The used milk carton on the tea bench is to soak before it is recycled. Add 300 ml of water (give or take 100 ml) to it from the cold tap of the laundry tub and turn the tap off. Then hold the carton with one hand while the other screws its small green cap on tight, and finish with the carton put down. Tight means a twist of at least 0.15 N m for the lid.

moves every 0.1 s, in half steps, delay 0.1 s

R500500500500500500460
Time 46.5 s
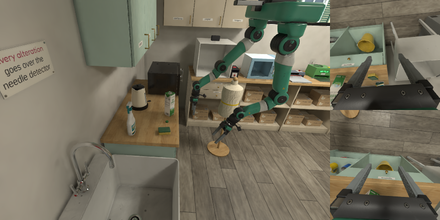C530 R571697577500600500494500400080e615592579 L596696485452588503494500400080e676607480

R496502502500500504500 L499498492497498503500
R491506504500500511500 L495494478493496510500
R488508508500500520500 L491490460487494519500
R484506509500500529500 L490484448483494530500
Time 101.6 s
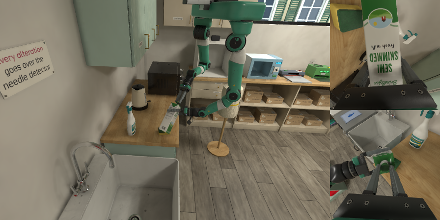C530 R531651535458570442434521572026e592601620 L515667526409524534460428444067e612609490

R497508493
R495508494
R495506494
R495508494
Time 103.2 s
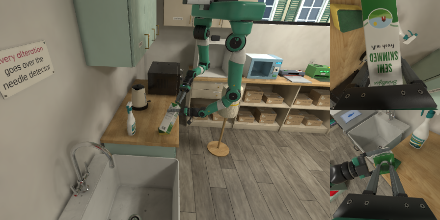C530 R530651535458570442434521572026e591601620 L515667526409524534460428444067e611609490

hold
hold
R497502497
R496504495
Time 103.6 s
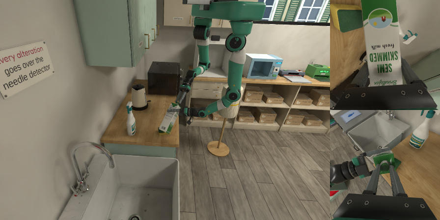C530 R530652535458570442434521572026e591601620 L515667526409524534460428444067e611609490

R495506494
R496506495
R496508495
R496506495
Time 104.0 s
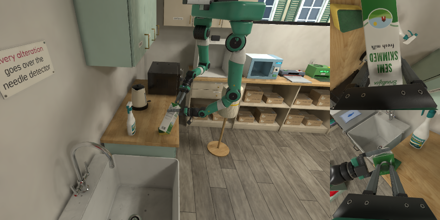C530 R530653534458570442434521572026e591602619 L515667526409524534460428444067e611609490

R498504495
R500498500 L500498500
hold
hold
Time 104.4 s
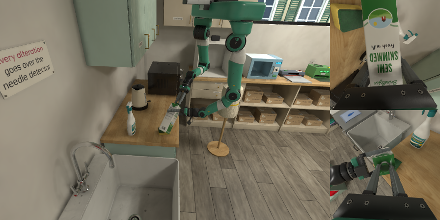C530 R530653534458570442434521572026e591602619 L515668526409524535460428443067e611609491

hold
hold
hold
R497500499494512492500
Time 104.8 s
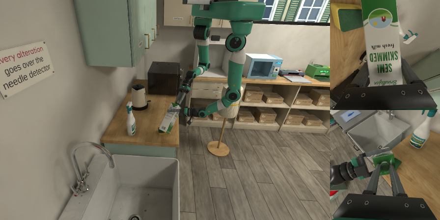C530 R530653534458570442434521572026e591602619 L516668526409524535460428443067e611609490

R497498499477538469500
R497498499461566447500
R497498499450582433500
R497500499448588429500
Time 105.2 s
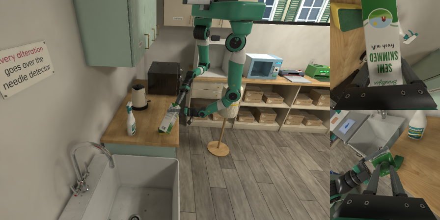C530 R530653534458570442459543581026e591602619 L516668526409524535459428443067e611609490

R497500499446590428500
R497500499447590427500
R497498499447588427500
R499498498447588427500
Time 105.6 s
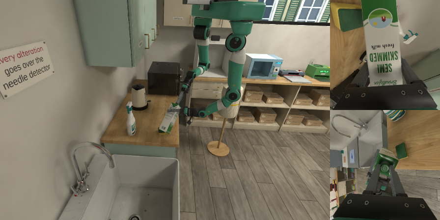C530 R530653534458570442526571566026e591602619 L516668526409524535459428443067e611609490

R499498498447588427500
R499500498447588427500
R499498498446588428500
R499498498446588428500
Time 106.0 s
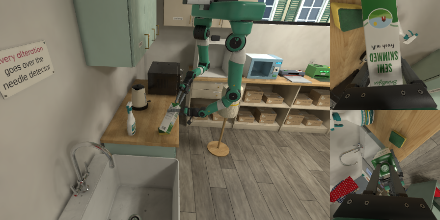C530 R530653534458570442578560516026e591602619 L516668526409524535459429443067e611609490

R500498500447588427500
R499500498447588425500
R499498498447588425500
R499498498446588428500
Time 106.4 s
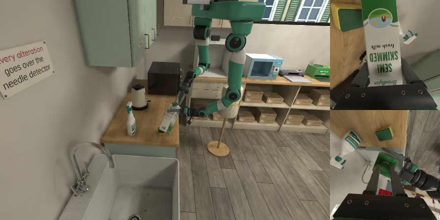C530 R530653534458570442588517456026e591602619 L516668526409524534459428443067e611609490

R499498498446588428500
R499498498446588428500
R499498498446588428500
R499498498447588427500
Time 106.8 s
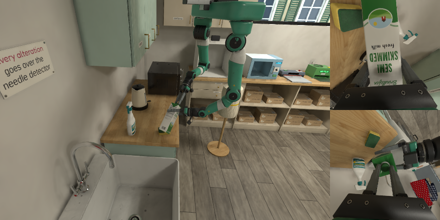C530 R530653534458570442550464421026e590602619 L515668526409524534459428443067e611609490

R499498498446588428500
R499500498446588428500
R497500499446588428500
R497498499448586429500
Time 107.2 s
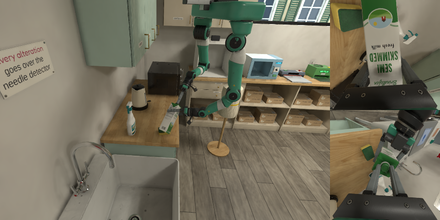C530 R530653534458570442484431429026e590602619 L516668526409524535459428443067e611609490

R497498499452578436500
R499498498457570445500
R499498498463560451500
R498498496468552458500
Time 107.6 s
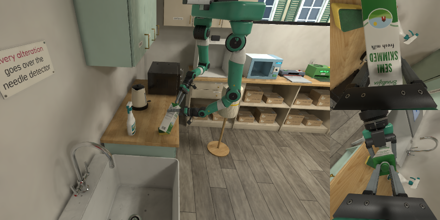C530 R530653534458570442433433467027e590602619 L516668526410525535459429444067e611609490

R498498496473544464500
R498498496477534473500
R497498499485522482500
hold
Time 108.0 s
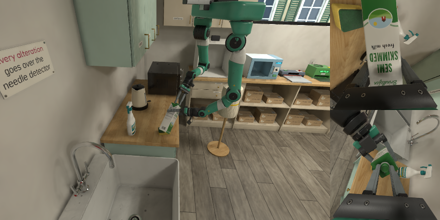C530 R530653533458570442416446495027e590602619 L516668526410525535459428444067e612609490

hold
hold
R500500500500500500500
hold
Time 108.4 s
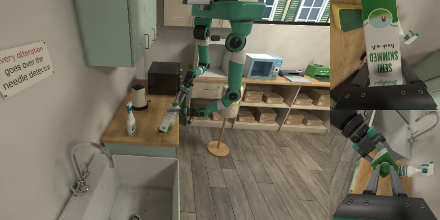C530 R530653533459570442415448498026e590602618 L516668526410525535458428444067e612609490

hold
hold
R500500500500500500500
hold
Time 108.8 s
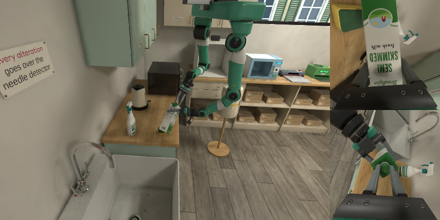C530 R530653533459570442415447497026e590602618 L516668526410525535459428444067e611609490

hold
hold
R500500500500500500518
hold
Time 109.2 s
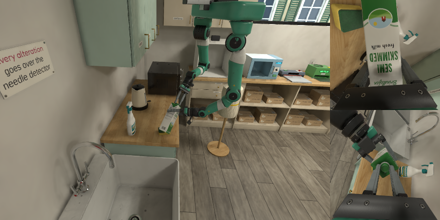C530 R530653533459570442415447497026e590602618 L516668526409525534459428444067e611609490

hold
hold
R501498502
R504490509499502498500
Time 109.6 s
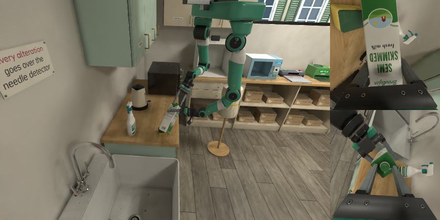C530 R530653533459570442415447497044e590602618 L516668526409524534460428444067e611609490

R509478516497502499500
R505460522496504502500
R496442520494506505500 L498498501
R461430502490512511500 L493494510505500498500
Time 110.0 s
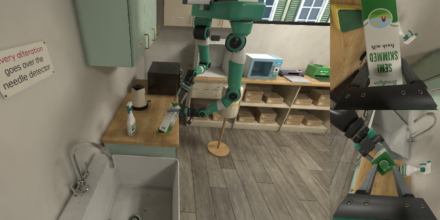C530 R531649536458569441415447499044e592600620 L516668526409524534460428444067e611609490

R426424483482518515500 L489488525512502492500
R399424471480522518500 L482480543523504488500
R391422472479524521500 L480476557529506482500
R389422482481524522500 L478478569535506480500
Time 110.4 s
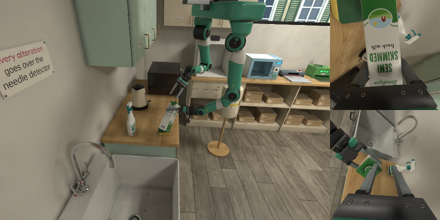C530 R519636533446559440420441513044e594602616 L514666531411526538455436438067e611609490

R391422488483522521500 L480482573534504478500
R406434496486520517500 L484490577533504476500
R429450499489514514500 L488500580533504476500
R459472501493510508500 L491508583534506474500
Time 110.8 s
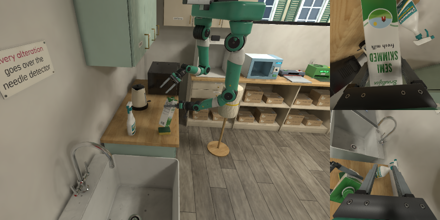C530 R501623531433546442430435529044e588606606 L510663543416529545446458427067e606610491

R481486502497504503500 L494516584534506474500
L498520584531504471500
L500522583529504472500
L503526571523502474500
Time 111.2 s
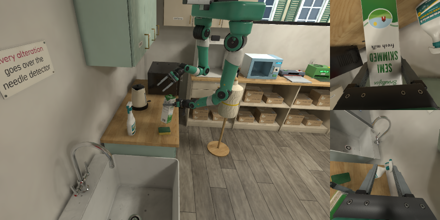C530 R497621532430544443433433532044e587607604 L509666558422532554439483422067e598610495

L504530553518502481500
L503534531509502487500
L503534516
L500532504
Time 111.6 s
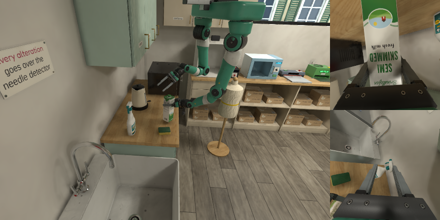C530 R497621532430544444433433532044e587607604 L510671567426534558437498422067e591609501

L500530500
L500524500
L500518500
hold
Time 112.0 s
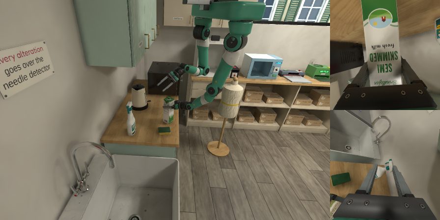C530 R497621532430544443433433532044e587607604 L510676567427534559437498422067e586608506

L500504500502500499500
hold
hold
R500500500
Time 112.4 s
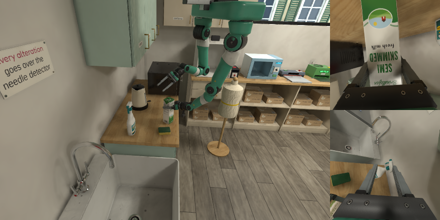C530 R497621531430544443433433532044e587607604 L510677567427534559437499422067e584608507

L500498500498500501500
hold
hold
hold
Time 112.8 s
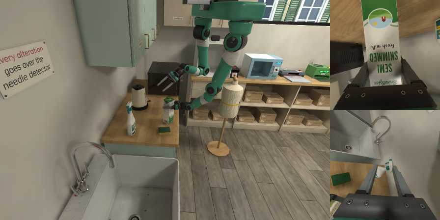C530 R497621531430544443433433532044e587607604 L510677567427535559437498422067e585608506

L500500500502500499513
hold
hold
hold
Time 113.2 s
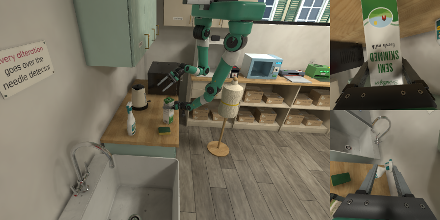C530 R497621531430544443433433532044e587607604 L509676567427534559437499422078e584608507

hold
L512500492
L524500480503500501500
L547496463
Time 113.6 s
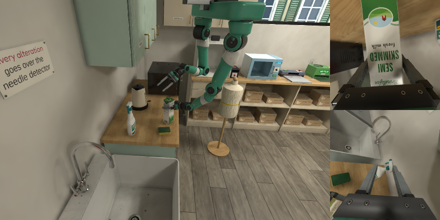C530 R497621531430544443433433532044e587607604 L510676567427534559437499422080e585608506

L561488451503500503500
L572482441
L575478438
L573478439500500500500
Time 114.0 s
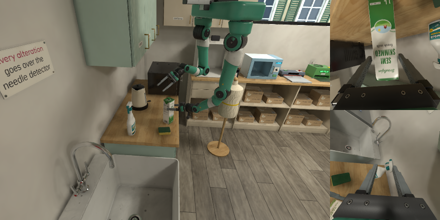C530 R497621531430544443432434532044e587607604 L521675558427533559437500422080e597610496

L573476439
L564478447499500498500
L552484459
L531490475
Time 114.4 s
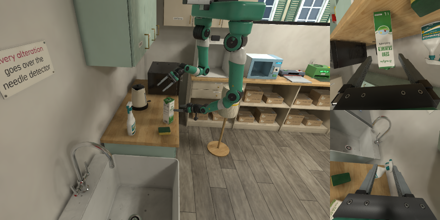C530 R497621531430544443432434532044e587607604 L533671548427534559437500422080e612608485

L515496489500500500500
hold
hold
hold
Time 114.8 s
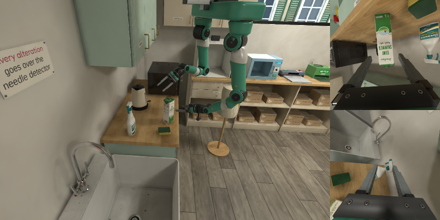C530 R497621531430544443433433532044e587607604 L536670546427534559437500422080e616607481

hold
hold
hold
hold
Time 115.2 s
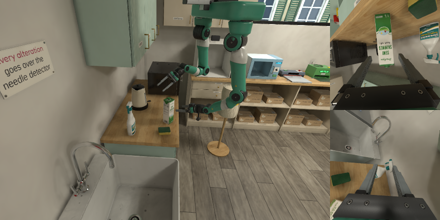C530 R497621531430544443433433532044e587607604 L536670546427534559437500422080e616607481

hold
hold
hold
hold
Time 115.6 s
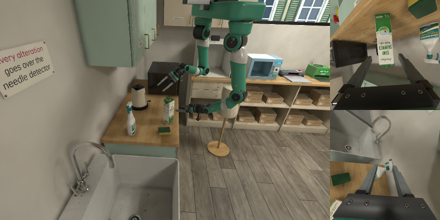C530 R497621531430544443433433532044e587607604 L536670546427534559437500422080e616607481

done
